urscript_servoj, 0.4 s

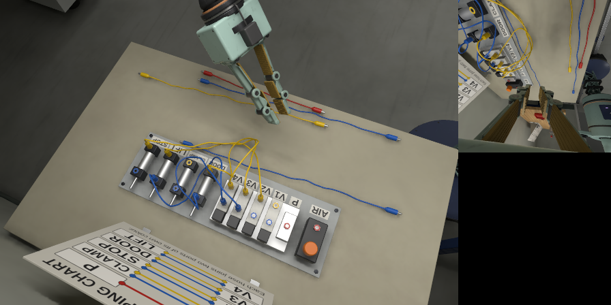R joints -22 58 65 29 90 31, 746 461 201, -62 28 -73, -33 -94 -8, 27. Torso joints 145. Camera 647 814 839, 22 -31 -92, -90 -42 -8
servoj([-0.3759, 1.0070, 1.1288, 0.5128, 1.5779, 0.5369])
rq_move(216)
set_torso([0.145])

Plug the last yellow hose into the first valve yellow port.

servoj([-0.3811, 0.9963, 1.2794, 0.3550, 1.5578, 0.3625])
